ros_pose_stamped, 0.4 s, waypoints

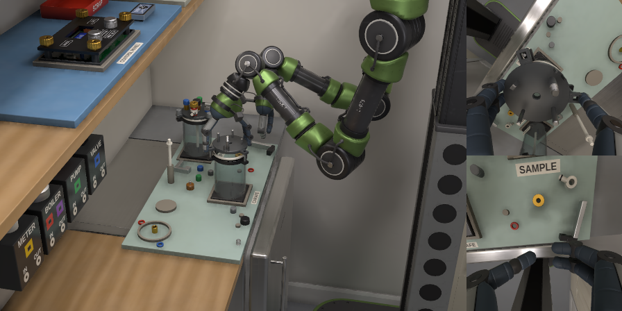R 425 -121 107, 0 0 -100, 0 -100 0, 21, tips 0 -20 130, 12 19 130, -12 19 131. L 497 105 189, 0 1 -100, 82 57 0, 109, tips 0 62 146, 12 -64 147, -12 -65 147. Base. Camera 124 1795 1117, 18 -85 -49, -98 -21 0
right_pose: {position: {x: 0.4253, y: -0.1208, z: 0.1072}, orientation: {x: 1.000, y: 0.000, z: 0.000, w: 0.000}}
right_gripper: {position: 0.0214}
right_thumb: {thumb_x: 0.0000, thumb_y: -0.0200, thumb_z: 0.1300}
right_index: {index_x: 0.0115, index_y: 0.0185, index_z: 0.1304}
right_middle: {middle_x: -0.0115, middle_y: 0.0185, middle_z: 0.1305}
left_pose: {position: {x: 0.4969, y: 0.1055, z: 0.1892}, orientation: {x: -0.463, y: -0.886, z: -0.002, w: 0.003}}
left_gripper: {position: 0.1093}
left_thumb: {thumb_x: 0.0000, thumb_y: 0.0619, thumb_z: 0.1457}
left_index: {index_x: 0.0115, index_y: -0.0644, index_z: 0.1469}
left_middle: {middle_x: -0.0115, middle_y: -0.0647, middle_z: 0.1466}
base: {forward: 0.0000, left: 0.0000, turn_left: 0.000}

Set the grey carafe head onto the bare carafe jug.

right_pose: {position: {x: 0.4253, y: -0.1206, z: 0.1072}, orientation: {x: 1.000, y: 0.000, z: 0.000, w: 0.000}}
right_gripper: {position: 0.0210}
right_thumb: {thumb_x: 0.0000, thumb_y: -0.0199, thumb_z: 0.1301}
right_index: {index_x: 0.0115, index_y: 0.0179, index_z: 0.1299}
right_middle: {middle_x: -0.0115, middle_y: 0.0189, middle_z: 0.1306}
left_pose: {position: {x: 0.4967, y: 0.1061, z: 0.1769}, orientation: {x: -0.463, y: -0.886, z: -0.002, w: 0.002}}
left_gripper: {position: 0.0946}
left_thumb: {thumb_x: 0.0000, thumb_y: 0.0143, thumb_z: 0.1418}
left_index: {index_x: 0.0115, index_y: -0.0234, index_z: 0.1470}
left_middle: {middle_x: -0.0115, middle_y: -0.0236, middle_z: 0.1467}
base: {forward: 0.0000, left: -0.0001, turn_left: 0.000}
